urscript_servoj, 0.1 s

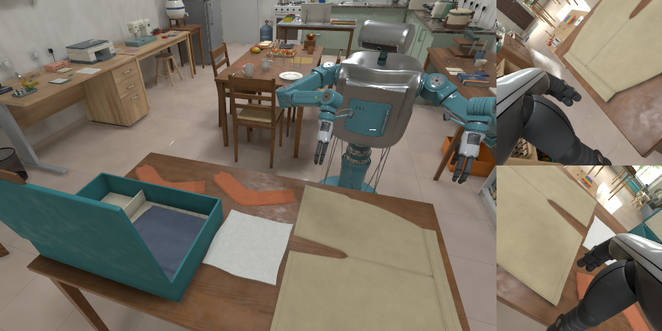R joints 91 30 -69 99 50 -89 59, 605 -114 955, 0 -1 -100, 100 4 0, 91, tips 15 -5 125, 21 99 126, 4 104 125. L joints 64 53 -24 111 54 -98 33, 552 340 990, -1 0 -100, -100 -4 1, 90, tips 16 3 125, 21 -99 126, 4 -103 126. Torso joints 218. Base. Camera 1548 43 1592, -70 -38 -60, -45 89 -2
servoj([1.5886, 0.5152, -1.1987, 1.7195, 0.8714, -1.5527, 1.0275]) # right
rq_move(14) # right
set_thumb([0.015, -0.005, 0.125]) # right
set_index([0.021, 0.099, 0.126]) # right
set_middle([0.004, 0.104, 0.125]) # right
servoj([1.1184, 0.9294, -0.4249, 1.9337, 0.9432, -1.7163, 0.5738]) # left
rq_move(17) # left
set_thumb([0.016, 0.003, 0.125]) # left
set_index([0.021, -0.099, 0.126]) # left
set_middle([0.004, -0.103, 0.126]) # left
set_torso([0.218])
set_base([0.000, 0.000, 0.0000])

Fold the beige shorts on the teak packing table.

servoj([1.5735, 0.4947, -1.2026, 1.6398, 0.8608, -1.4889, 0.9750]) # right
rq_move(26) # right
set_thumb([0.015, -0.003, 0.125]) # right
set_index([0.021, 0.098, 0.126]) # right
set_middle([0.004, 0.098, 0.125]) # right
servoj([1.1696, 0.8328, -0.4997, 1.8007, 0.8487, -1.6668, 0.5427]) # left
rq_move(26) # left
set_thumb([0.015, 0.003, 0.125]) # left
set_index([0.021, -0.097, 0.126]) # left
set_middle([0.004, -0.099, 0.125]) # left
